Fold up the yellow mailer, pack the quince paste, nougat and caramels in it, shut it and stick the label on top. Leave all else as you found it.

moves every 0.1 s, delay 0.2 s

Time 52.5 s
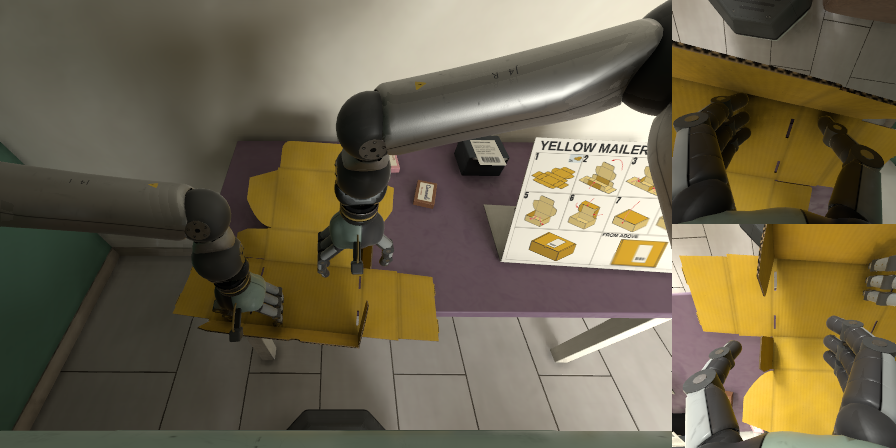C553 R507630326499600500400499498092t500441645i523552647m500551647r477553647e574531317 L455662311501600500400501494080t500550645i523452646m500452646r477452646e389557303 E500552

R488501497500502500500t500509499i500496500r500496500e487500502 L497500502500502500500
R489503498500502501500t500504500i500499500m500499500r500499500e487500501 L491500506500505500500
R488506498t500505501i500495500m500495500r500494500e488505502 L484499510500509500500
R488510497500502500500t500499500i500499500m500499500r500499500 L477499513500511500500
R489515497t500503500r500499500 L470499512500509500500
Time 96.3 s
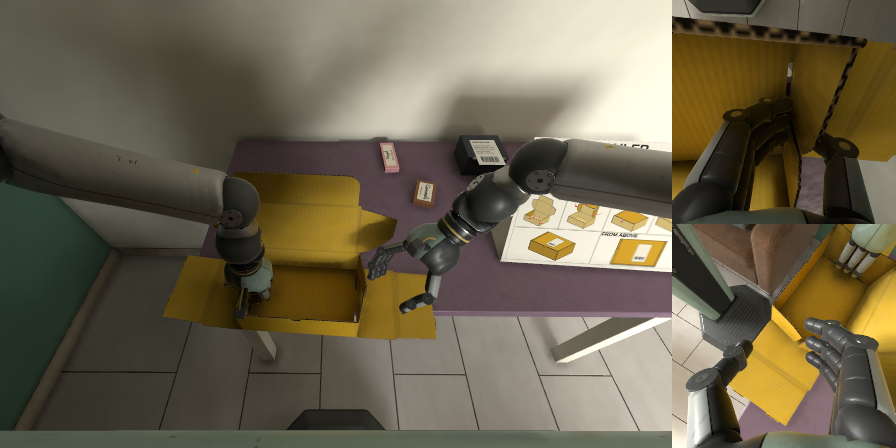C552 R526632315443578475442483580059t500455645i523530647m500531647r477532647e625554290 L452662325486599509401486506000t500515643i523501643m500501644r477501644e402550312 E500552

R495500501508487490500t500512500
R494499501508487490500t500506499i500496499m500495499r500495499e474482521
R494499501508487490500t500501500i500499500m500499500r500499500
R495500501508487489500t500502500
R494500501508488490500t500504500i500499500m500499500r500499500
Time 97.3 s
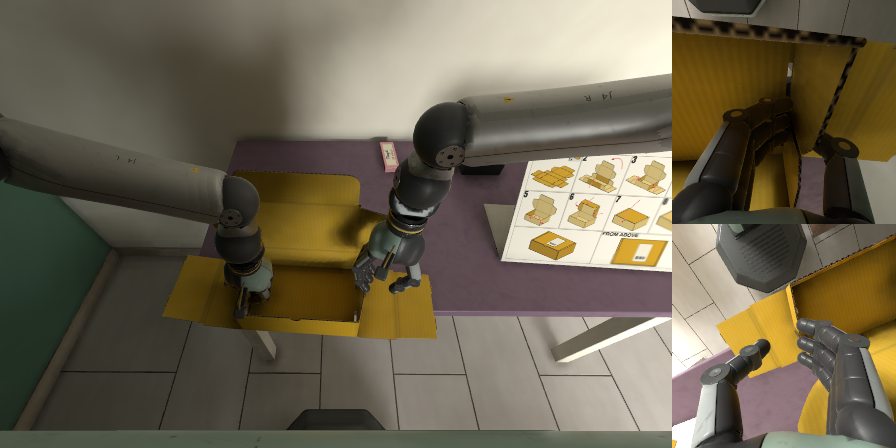C552 R521633317490599487407495535030t500475644i523523646m500523646r477523646e594536312 L452662325486599509401486506000t500515643i523501643m500501644r477501644e402550312 E500552

R494501501508487490500e459475508
R492503503509487490500e457482507
R490507504508488491500e455487505
R486512507505493494500e458491503
R485514510502497497500e470502504
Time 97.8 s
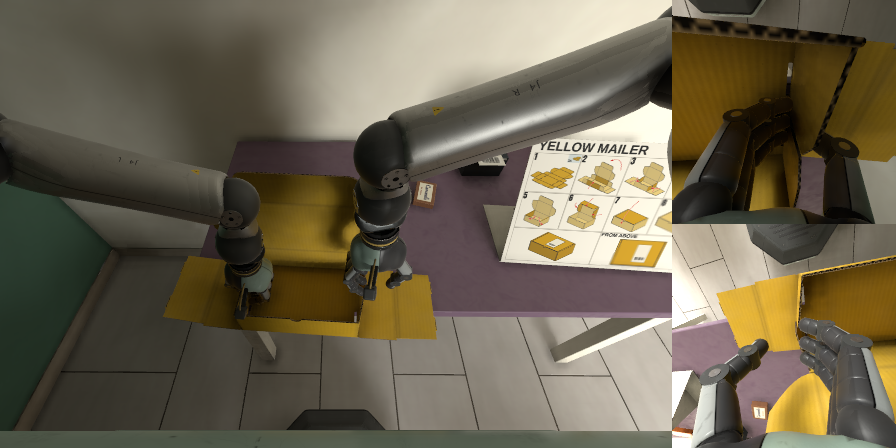C552 R518635318510599502401510511036t500472645i523526646m500526647r477526647e571527317 L452663325486599509401486506000t500515643i523501643m500501644r477501644e402550312 E500552

R491510507e486505503
R497503502
hold
hold
hold
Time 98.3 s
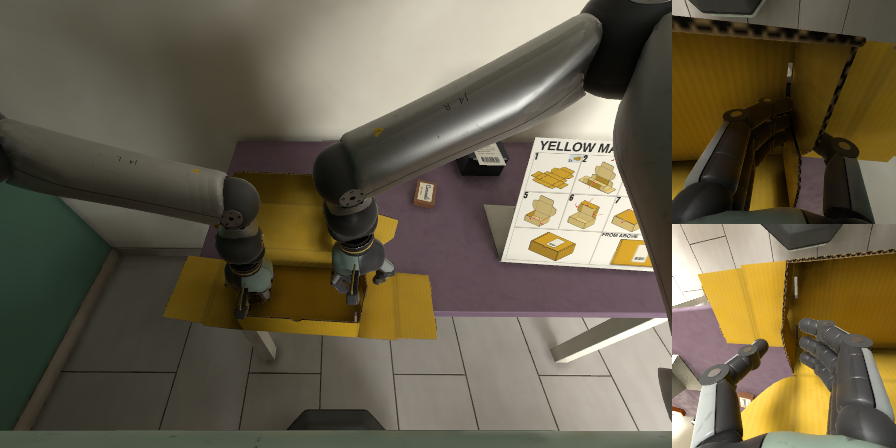C552 R513639321515599506401514507036t500472645i523526646m500526647r477526647e563527317 L452662325486599509401486506000t500515643i523501643m500501645r477501644e402550312 E500552

R500500500
R501500500
hold
hold
hold
R500507500
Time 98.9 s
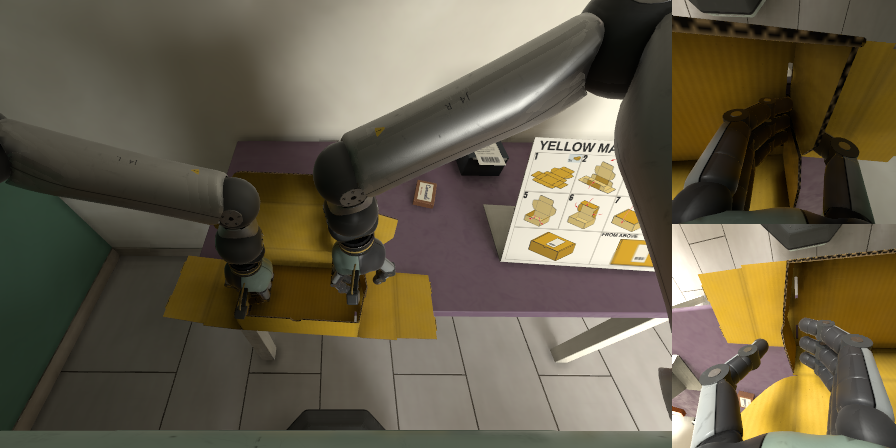C552 R513639321514599506401514507036t500472645i523526646m500526647r477526647e563527317 L452662325486599509401486506000t500515643i523501643m500501645r477501644e402550312 E500552

R501515500
R501522500
R500526500
R500528500
R500526500
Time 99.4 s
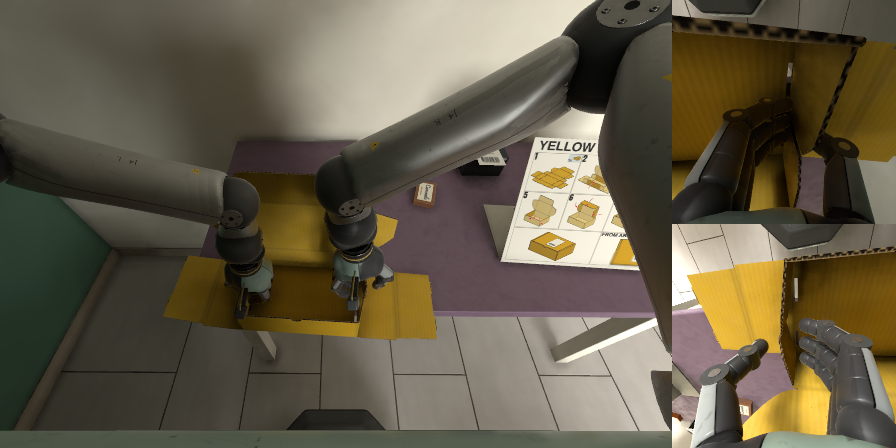C552 R514647322515599506401514507036t500472645i523526646m500526647r477526647e562532319 L452662325486599509401486506000t500515643i523501643m500501644r477501644e402550312 E500552

R500522500
R500516500t500502500i500499500m500498500r500498500
R499508499t500505500i500495500m500495500r500495500e498505501
R498502499e497499500
R497500500t500505500i500495500m500495500r500495500
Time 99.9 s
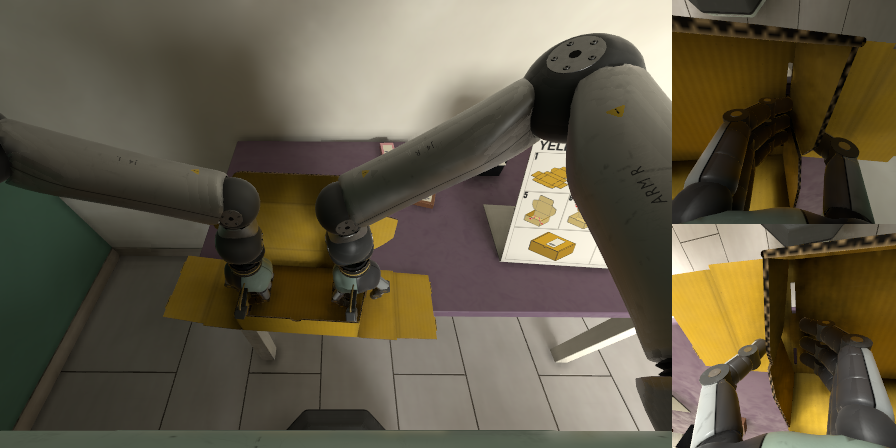C552 R513659322514599506401514507033t500474645i523525646m500524647r477525647e559542321 L452663325486599509401486506000t500515643i523501643m500501645r477501644e402550312 E500552

R497500500t500505500i500495500m500495500r500495500
R496500500t500505500i500495500m500495500r500495500
R496500500t500499500i500495500m500495500r500495500
R496500500i500495500m500495500r500495500
R495500500t500498500i500495500m500495500r500495500
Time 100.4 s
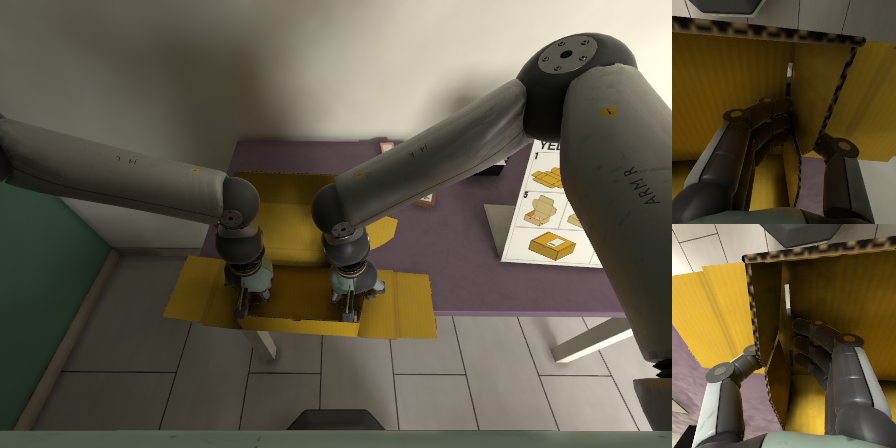C552 R512659322515599506401514507021t500479645i523517646m500517647r477517647e557541321 L452662325486599509401486506000t500515643i523501643m500501645r477501644e402550312 E500552

R495500500i500495500m500495500r500495500
R496500500i500495500m500495500r500495500
R496500500i500495500m500495500r500495500
R496500500i500495500m500494500r500495500
R496500500i500495500m500494500r500495500
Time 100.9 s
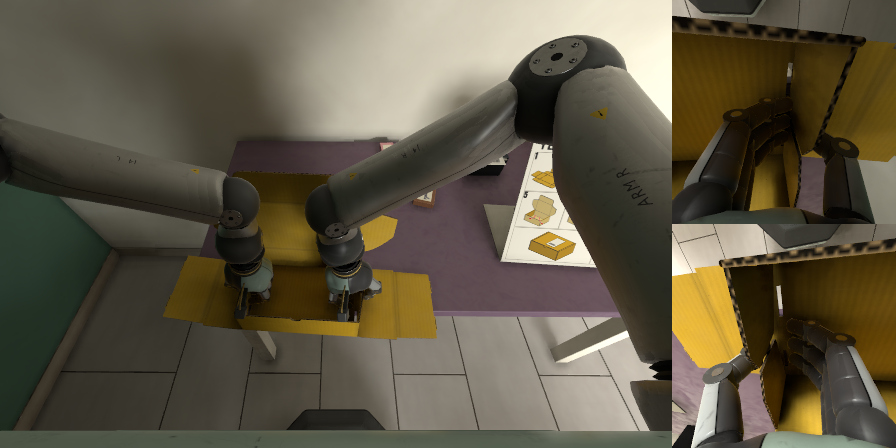C552 R509659322515599506401514507018t500474646i523510647m500510647r477510647e555542321 L452662325486599509401486506000t500515643i523501643m500501645r477501644e402550312 E500552

R495500500t500502499i500498500m500498500r500497500
Rt500509497i500498498m500498498r500498498
R498500500t500519493i500494496m500494496r500494496
Rt500528488i500490494m500489494r500490494
R499500500t500526488i500490495m500490495r500490495
